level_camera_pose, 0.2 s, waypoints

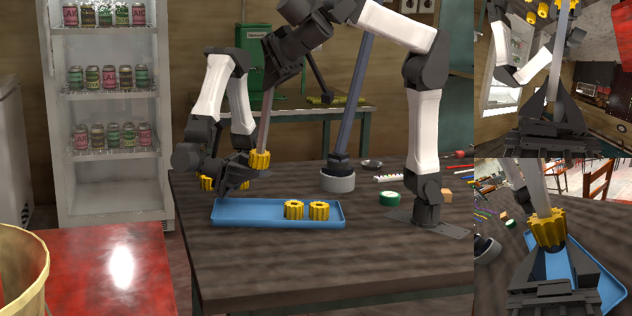R 53 407 1237, 86 24 -46, -48 6 -87, 37. L 73 198 1212, -64 54 54, -63 4 -78, 16. Camera 509, 0 29 96, 100 0 0
R513602559586524454452506413037 L518550553436554554437504422016

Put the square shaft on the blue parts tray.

R513602560586525455452507413027 L518550553435554554439505421006
